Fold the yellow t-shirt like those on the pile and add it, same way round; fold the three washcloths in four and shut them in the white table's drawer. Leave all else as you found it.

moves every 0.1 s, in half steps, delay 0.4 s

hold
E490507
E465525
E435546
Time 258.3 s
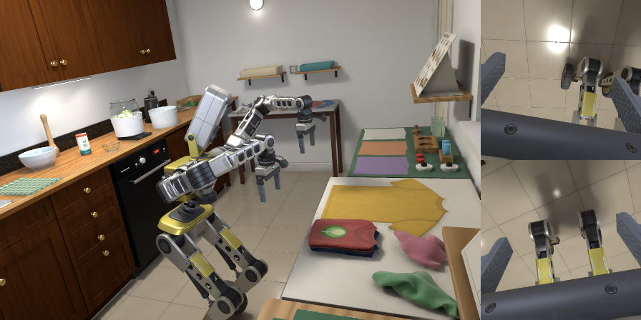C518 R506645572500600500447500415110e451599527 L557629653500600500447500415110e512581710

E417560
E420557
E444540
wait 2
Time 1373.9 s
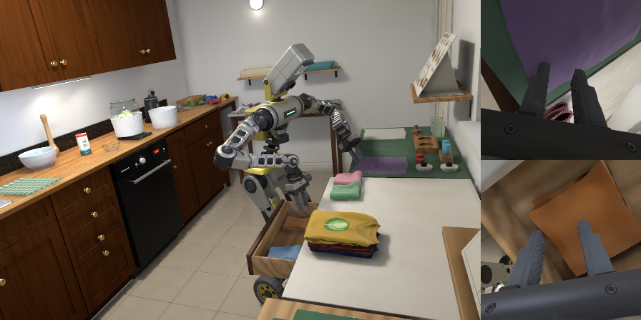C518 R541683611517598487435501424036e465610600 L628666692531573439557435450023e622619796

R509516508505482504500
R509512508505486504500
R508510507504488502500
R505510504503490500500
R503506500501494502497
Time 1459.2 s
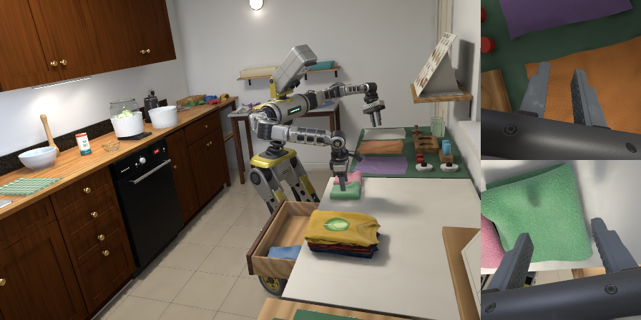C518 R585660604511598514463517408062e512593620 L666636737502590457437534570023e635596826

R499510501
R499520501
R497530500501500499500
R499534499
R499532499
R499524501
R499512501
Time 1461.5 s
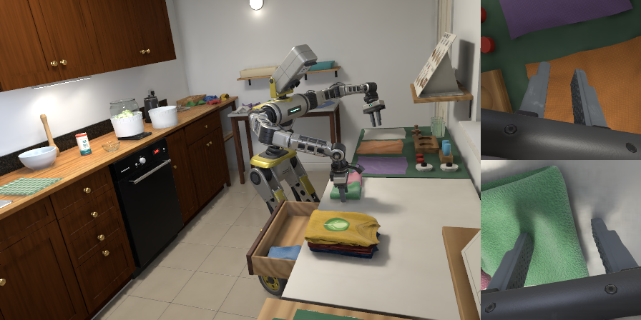C518 R585672604512598514464518408062e513598620 L666636738502590457437534570023e635596826

hold
hold
hold
hold
R500502500500500500494
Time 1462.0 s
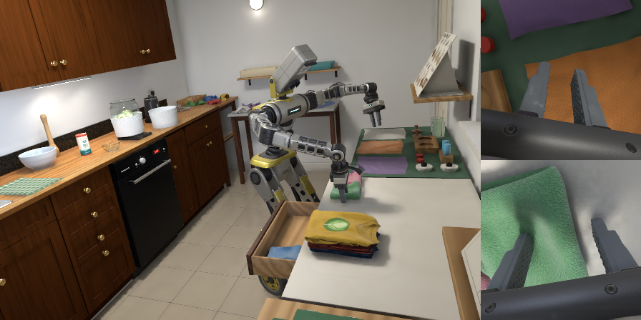C518 R585673604512598514464518409062e513598620 L666636738502590457437534570023e635596826

R501502501
R501502504501500501493
R501502507503500500500
R501504507504500499494
R501504507504500499500
R501504507504500499494
R503502509506500497500
R504502507507500499494
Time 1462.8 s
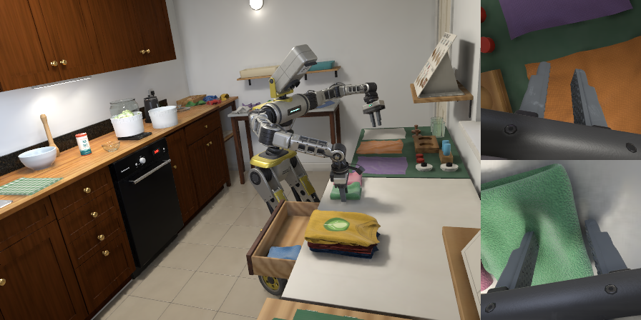C518 R585673605512598516464519409050e514598620 L666636738502590457437534570023e635596826

R504504507507500499500
R503504509506498497494
R501502507506500497500
R501502507506500497493
R503502509504500499500
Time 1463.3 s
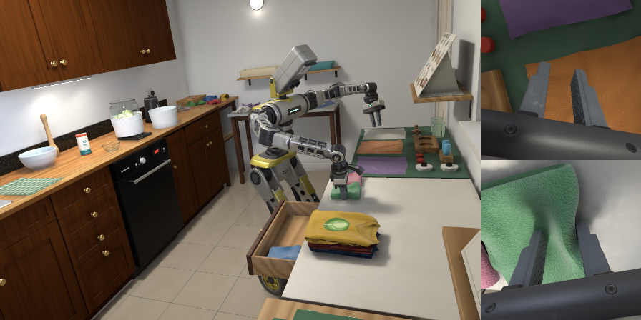C518 R586673606514597521464524410033e513599620 L666636738502590457437534570023e635596826

R503504509503500500494
R503502509503500500500
R503502509503500500493
R503502509500500500493
R503502506500500500495
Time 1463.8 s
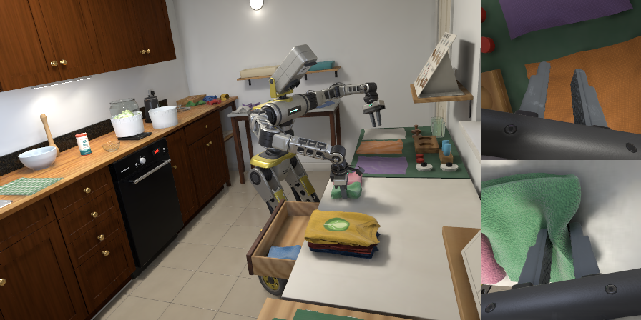C518 R586672608516595525465529411020e513600620 L666636738502590457437534570023e635596826

R503504503500500500495
R501504501500500500495
R501504501500500500495
hold
hold
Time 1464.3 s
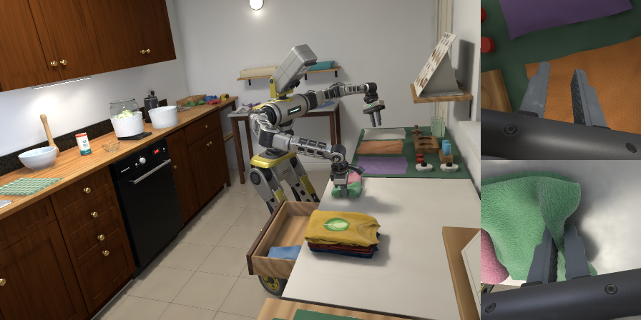C518 R587672610516595526465530411009e513600620 L666636738502590457437534570023e635596826

R500496503
R501488504
R503484506501498501500
R503480506
R501478504
R501478504499500501500
R503478506
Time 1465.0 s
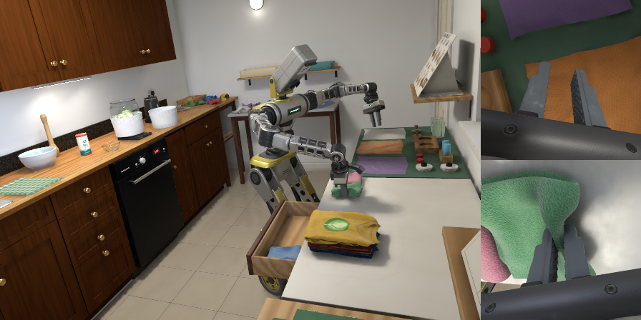C518 R587671610516595526465530411009e513600620 L666636737502590457437534570023e635596826

R504476507
R503474509499500501500
R503474509497500503500
R504472510496498501500
R505468511
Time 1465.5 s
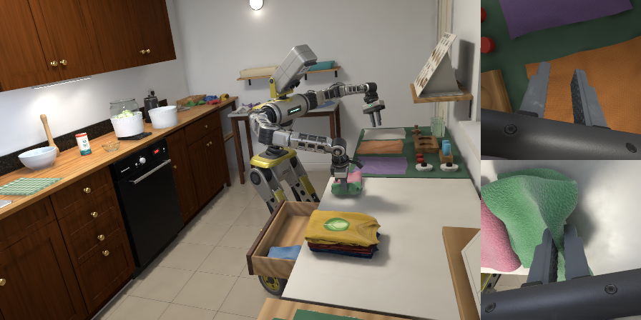C518 R588665612514596526465529411009e513597620 L666636737502590457437534570023e635596826

R503466509496500501500
R501464507e499474501
R500460503496500501500
R499456501494500503500
R496454501494500503500
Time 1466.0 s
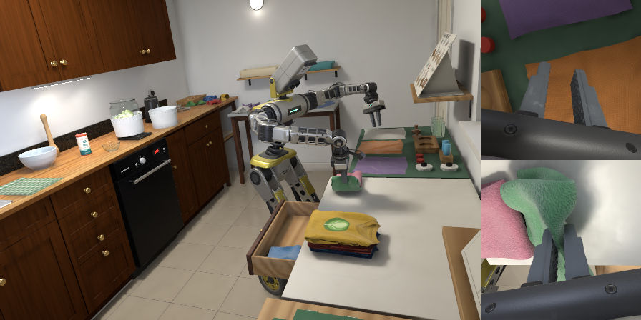C518 R589658614513596523465527410009e513594620 L666636737502590457437534570023e635596826

R494456503494498503500
R490462501
R486466500497500503500
R473472498
R460474496497500500500
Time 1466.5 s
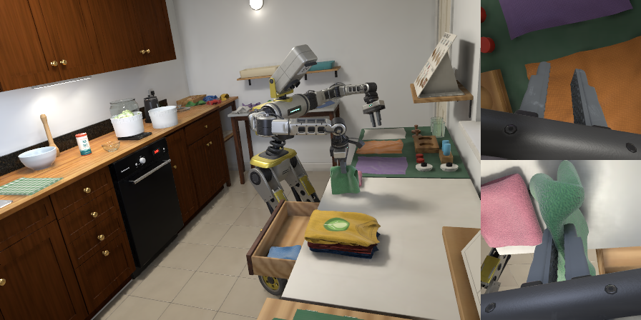C518 R588647615512597519464522409009e512587621 L666636737502590457437534570023e635596826

R449476493497500500500
R441480490
R438486490e443492504
R439492489499500501500
R442498489
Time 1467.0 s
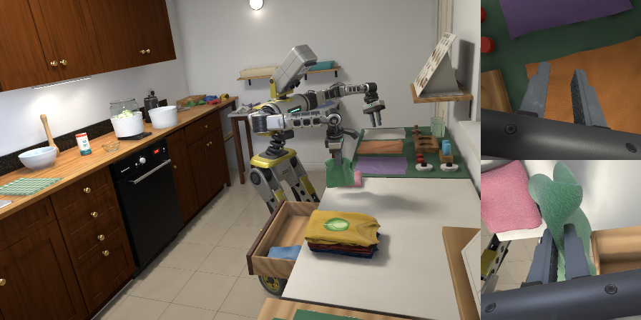C518 R584638615510598517464519409009e506584621 L666636737502590457437534570023e635596826

R442502489 L500500500
R441504487
R441504487
R442506486
R445506486
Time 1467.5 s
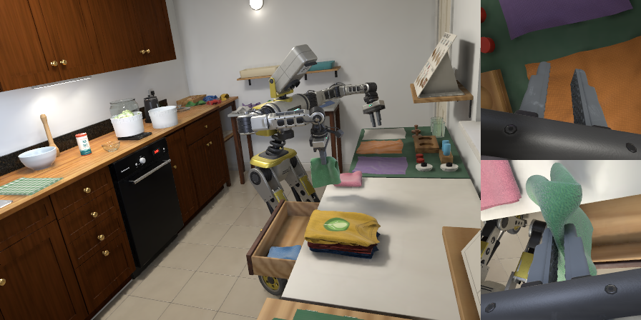C518 R566634612510598516464518409009e491584622 L666636738502590457437534570023e635596826

R451508486
R457508483
R461512482
R465518481
R468526481
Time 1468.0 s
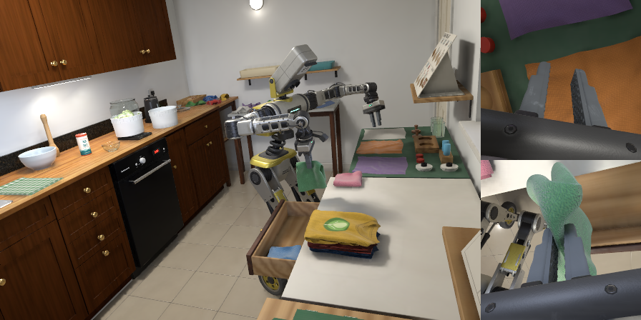C518 R550636609510598516464518409009e477587625 L666636737502590457437534570023e635596826

R469532482
R474536484
R478538485
R482538487
R486538488
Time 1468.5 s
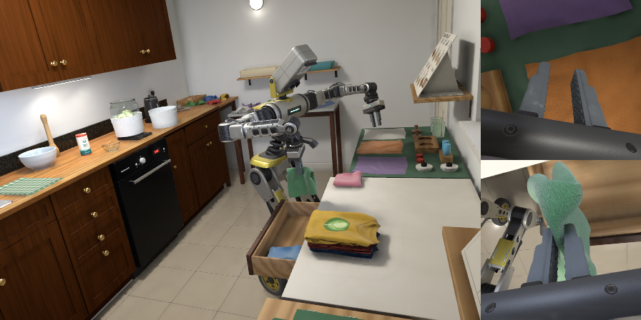C518 R541639605510598516464519409009e470590628 L666636737502590457437534570023e635596826

R492534491
R496530496497500500500
R499528499
R499526499
R499526499
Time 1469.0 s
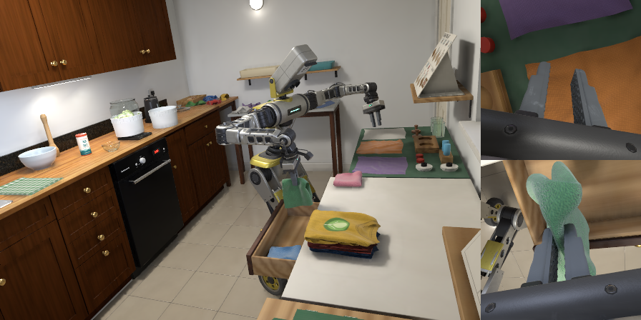C518 R534650601510598516464519409009e467593630 L666636737502590457437534570023e635596826

R500526500
R501522499
R500522500
R500522500e506496497
R500520500
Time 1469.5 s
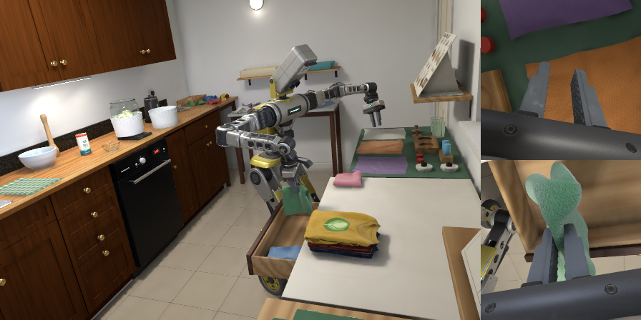C518 R533658600510598515464518408009e467595630 L666636737502590457437534570023e635596826

R499520499
R499520499
hold
R500504500
hold
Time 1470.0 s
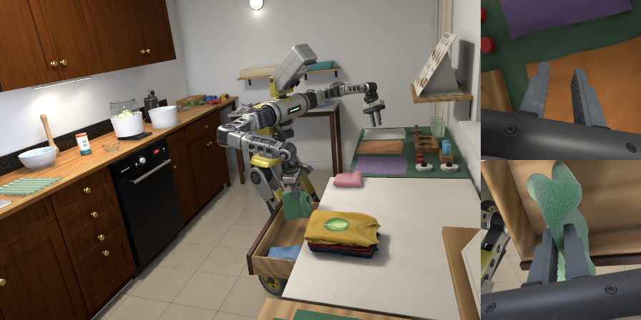C518 R533664600510598515464518408009e468594629 L666636737502590457437534570023e635594826

hold
hold
hold
hold
hold
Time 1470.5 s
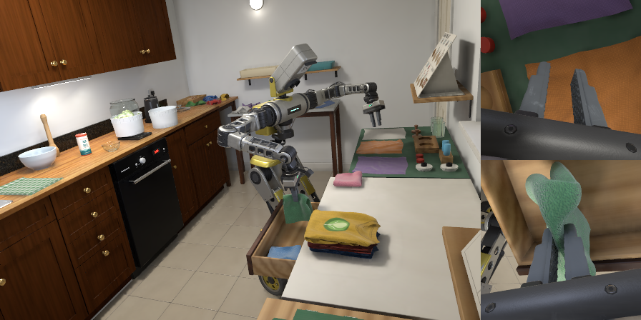C518 R533667600510598515464518408009e468595629 L666636737502590457437534570023e635595826

hold
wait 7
R500506500
R500512500499500501500
R499516499
R500518497
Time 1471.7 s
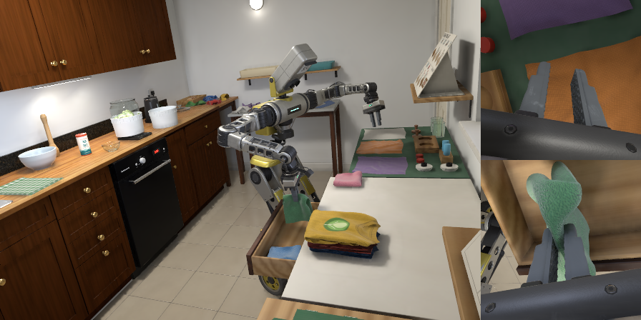C518 R533667600510598515464518408009e468595629 L666636737502590457437534570023e635595826

R499520496500500500500
R496520493503500500500
R495518486
R493518481504500499500
R492518477504500499500
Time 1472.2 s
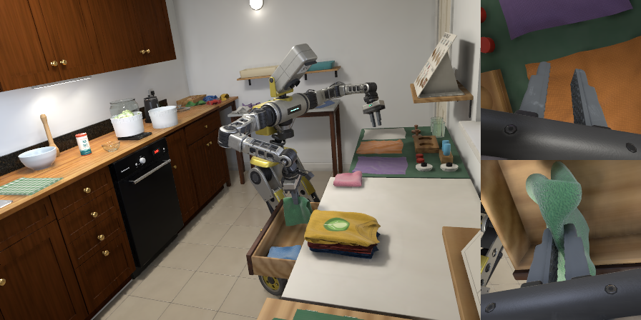C518 R533671600510598515464518408009e469596628 L666636737502590457437534570023e635595826

R491516473504500499500
R487514469506500497500
R485512464506500497500
R487514463506500497500
R487516463506500497500
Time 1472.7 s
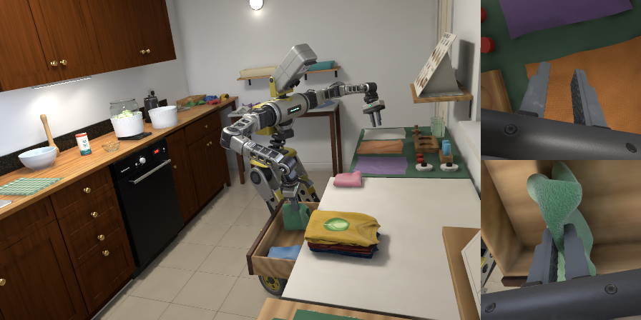C518 R531676595511598519464522409009e472597627 L666636737502590457437534570023e635595826

R485520464e531510487
R487522466503500497500e536510485
R488520464503500497500
R485522467
R487524469497500503500
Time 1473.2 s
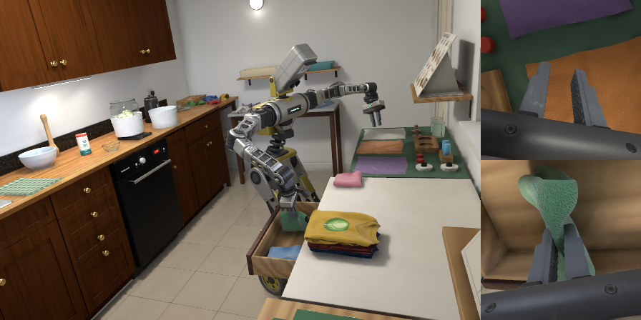C518 R527680585513596525464528411009e478600625 L666636737502590457437534570023e635595826

R489526471493500504500
R491524473490500504500
R491522476490500504500
R491522479490500504500
R492520480490500504500
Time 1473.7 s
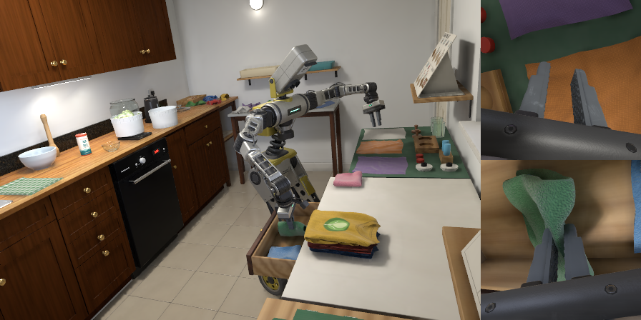C518 R524686576513596525464528411009e487604622 L666636737502590457437534570023e635596826

R493518481490500504500
R495516483490500504500
R495514486490500504500
R495514489491500503500
R496514490491500503500
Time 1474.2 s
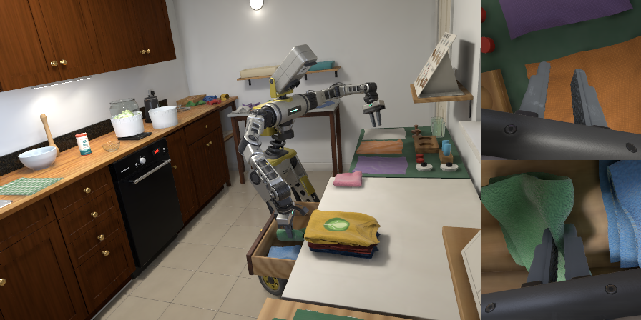C518 R521692570510598517464519409009e491607622 L666636737502590457437534570023e635595826

R497512491491500503500
R499508493
R499502496
hold
hold
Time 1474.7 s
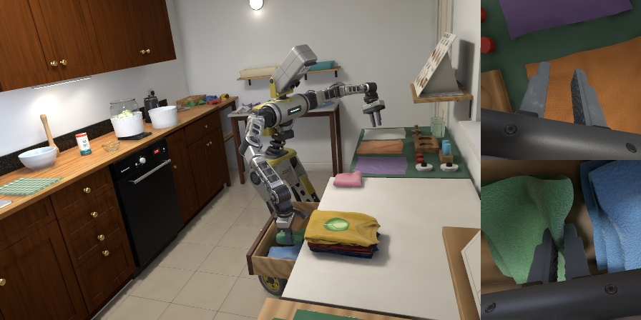C518 R520696567507599509463511408009e492609622 L666636737502590457437534570023e635595826

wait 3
R500502497
hold
hold
R499500499
hold
R499500499500500500511
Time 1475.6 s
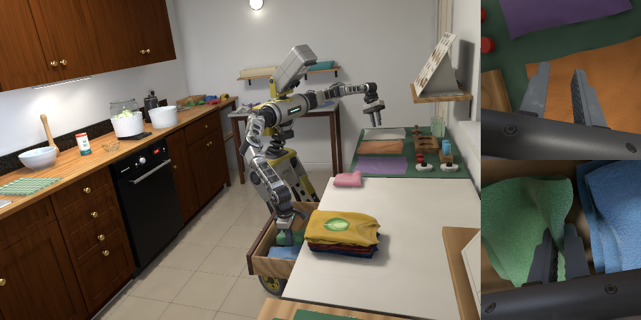C518 R520697567507599508463510408009e492609622 L666636737502590457437534570023e635595826

R499500496497500500500
R499500493496500501511
R497500491494500503500
R497498491491500503511
R496496490491500503500
R496496493491500503500
R499494496
